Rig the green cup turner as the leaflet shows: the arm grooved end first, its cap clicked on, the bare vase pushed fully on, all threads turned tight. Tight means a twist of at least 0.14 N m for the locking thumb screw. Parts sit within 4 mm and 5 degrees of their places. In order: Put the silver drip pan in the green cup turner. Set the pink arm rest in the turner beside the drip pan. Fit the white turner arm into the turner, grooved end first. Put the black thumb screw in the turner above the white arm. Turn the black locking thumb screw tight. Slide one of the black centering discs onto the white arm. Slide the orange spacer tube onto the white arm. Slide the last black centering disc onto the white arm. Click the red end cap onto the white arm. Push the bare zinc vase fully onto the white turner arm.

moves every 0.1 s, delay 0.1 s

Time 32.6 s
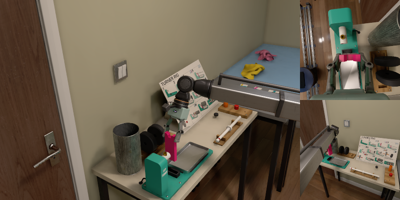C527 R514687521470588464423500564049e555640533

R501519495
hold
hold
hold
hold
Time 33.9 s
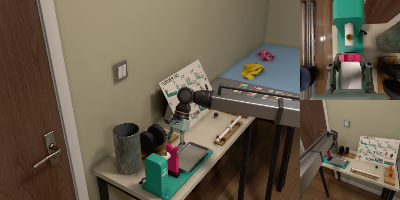C527 R515695519471588462421500561049e555647532

R500506500
R500506500
R500506500
R500507500
R500507500
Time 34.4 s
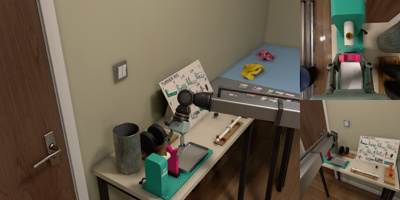C527 R515697519471588462421500561049e555649532

R500507500
R500505500
R500503500
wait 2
R500501500500500500511
hold
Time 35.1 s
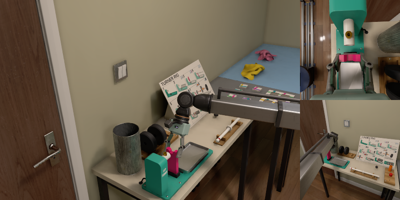C527 R515699519471588462421500561049e555650532

hold
hold
hold
hold
hold
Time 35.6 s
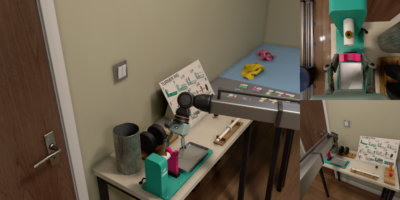C527 R515699519471588462421500561060e555651532

hold
hold
hold
hold
hold
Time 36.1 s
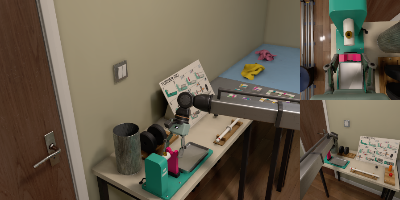C527 R515699519471588462421500561060e555651532

hold
hold
hold
R501499501
R504490505
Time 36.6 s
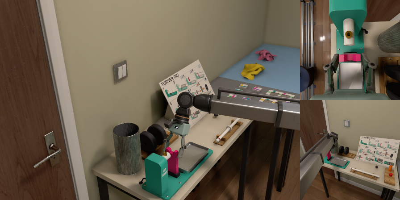C527 R515699519471588462421500561060e555651532

R509480511
R520475522502500500500
R531478532504501501500
R541490541507502502500
R548501545509503502500
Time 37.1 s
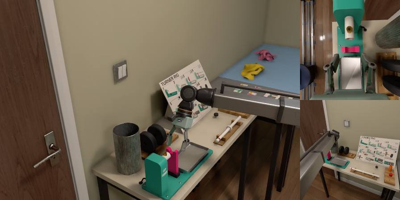C527 R521692526470589465421498562060e563644538

R551510547511504502500
R552514548511504502500
R553515548512504502500
R553515548512503502500
R553515549512503502500
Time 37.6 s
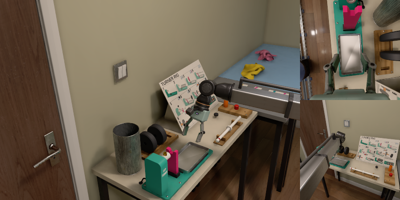C527 R539695543466591477424488564060e581646545

R553514548512503501500
R553514549512503501500
R552514548512502500500
R553514548512502500500
R552515548512502499500
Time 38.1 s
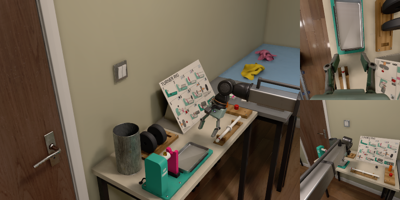C527 R562702564464593495427475564060e606651555

R553515548512502499500
R553515548512502498500
R553514548512502498500
R553514548512502498500
R552515548512501497500
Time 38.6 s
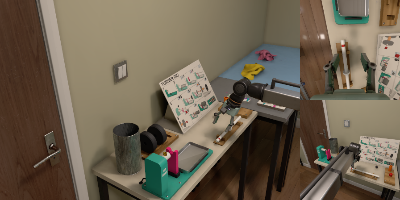C527 R583708584465593511428466561060e625656563

R549518546511501497500
R536524540509501497500
R522529532507501498500
R508529522
R500525514
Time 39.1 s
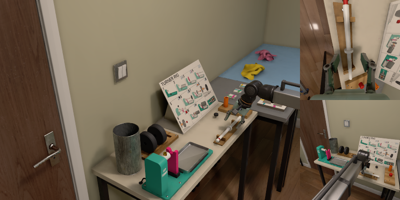C527 R599716600468592524428460557060e635665570

R497515507
R498508503
hold
hold
hold
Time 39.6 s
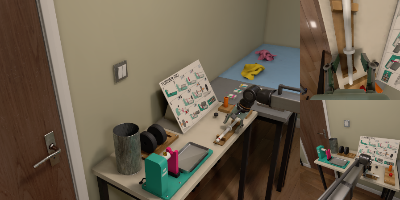C527 R598722603468592525428460557060e635668571

R500500499500500500460
R500500499500500501460
R500500499500500501460
R500500500500500501460
R500500500500500500467
hold
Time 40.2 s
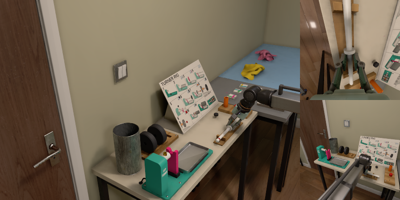C527 R598722602468591525428459557014e635669571

hold
R500498500
R499488499
R497475498
R488463490
R478458480500499499500
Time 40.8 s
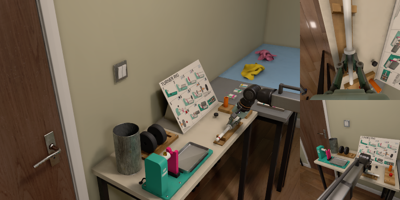C527 R598719602468591525428459557014e635666571

R465461469
R456467460
R451473456
R449476455500499499500
R449476454
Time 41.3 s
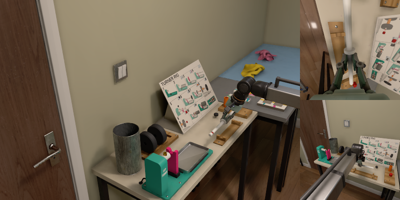C527 R583703589469592525427460556014e619652558

R449477454501499499500
R448476454501500500500
R448476454
R448477454
R448477454501500500500
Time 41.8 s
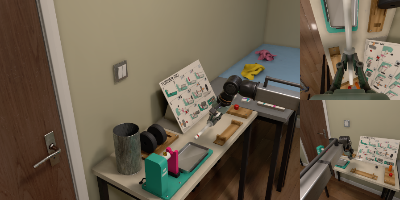C527 R563694571470592526427460555014e600644543

R448476454
R449478454
R453488457
R460500462
R471510472501500501500
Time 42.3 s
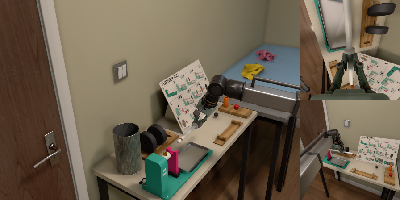C527 R543686552470592527427460555014e582638527

R482515481
R491513490
R496508495500500500500
hold
R500500500
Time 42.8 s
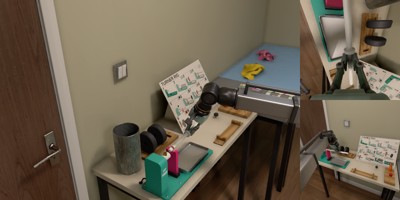C527 R536691546469591528427459554014e577642523

hold
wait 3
R500505498500501500500
R499509495
R497509493
R495506491500501500500
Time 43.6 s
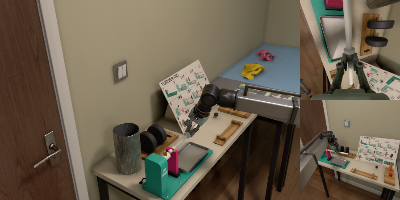C527 R536693545470591528427459555014e577643522

R494503491
R492502489
R490502486499500501500
R487502484
R487502483498500501500
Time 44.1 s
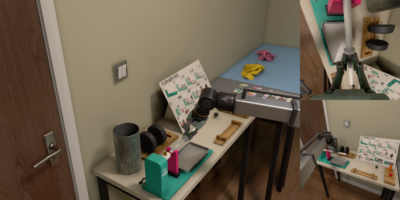C527 R533694540470591527428459556014e574644518

R487502484
R490501487
R492501490499500501500
hold
hold
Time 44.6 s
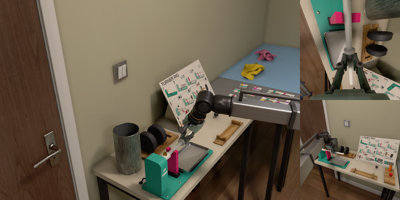C527 R529694536469591526428459556014e571645514

hold
R499500498500500500528
hold
hold
hold
hold
